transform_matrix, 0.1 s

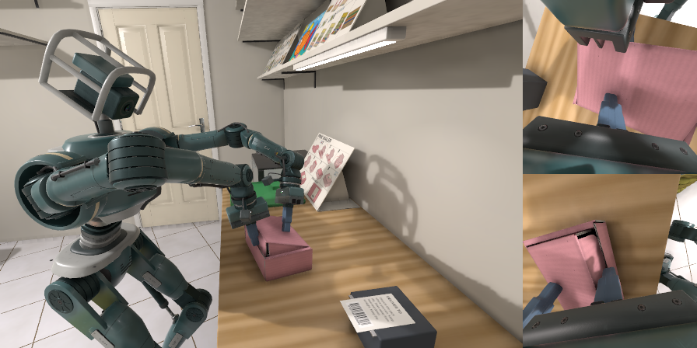R 461 -45 81, 15 7 -99, -89 -42 -16, 0. L 550 3 99, -8 -46 -89, -45 81 -38, 0. Base. Camera 591 -708 500, -14 94 -30, 99 14 -5
right matrix: 0.425 -0.893 0.146 0.461 -0.905 -0.419 0.073 -0.045 -0.004 -0.163 -0.987 0.081; gripper: 0.000
left matrix: -0.889 -0.451 -0.081 0.550 -0.369 0.809 -0.458 0.003 0.272 -0.377 -0.885 0.099; gripper: 0.000
base: 0.000 0.000 0.000

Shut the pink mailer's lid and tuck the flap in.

right matrix: 0.425 -0.891 0.161 0.461 -0.905 -0.416 0.088 -0.046 -0.012 -0.183 -0.983 0.074
left matrix: -0.889 -0.450 -0.080 0.547 -0.373 0.815 -0.443 0.001 0.265 -0.364 -0.893 0.089
